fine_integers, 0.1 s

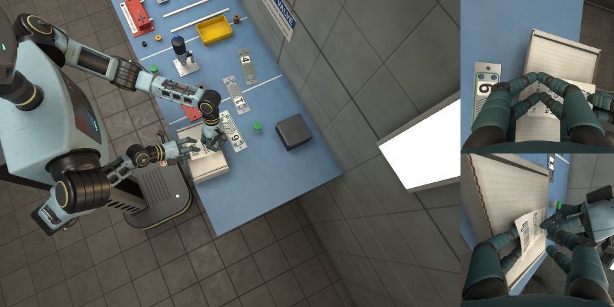R 348 -118 121, 82 -6 -57, 57 -4 82, 36, tips 18 -30 130, 19 23 131, -19 23 131, -19 -30 130. L 432 -139 100, -15 -40 -90, -97 -10 21, 0, tips 19 6 131, 19 -7 131, -19 -2 127, -19 10 131. Base. Camera 342 -474 1180, 12 25 -96, 90 -43 0
34781,-11823,12105,16867,15685,8167,3636,1826,-3004,13043,1857,2252,13061,-1857,2290,13066,-1857,-2985,13041,43208,-13903,9988,20527,-17784,2152,0,1855,636,13092,1857,-676,13054,-1857,-246,12722,-1857,1017,13077,0,0,0

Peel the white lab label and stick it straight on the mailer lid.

34247,-11785,12083,16892,15712,8145,3481,1827,-2880,12959,1857,1796,12962,-1857,1830,12966,-1857,-2663,12990,43197,-13844,9493,20525,-17781,2212,0,1855,372,13002,1857,-328,12896,-1857,-522,12912,-1857,469,12943,-12,1,-1
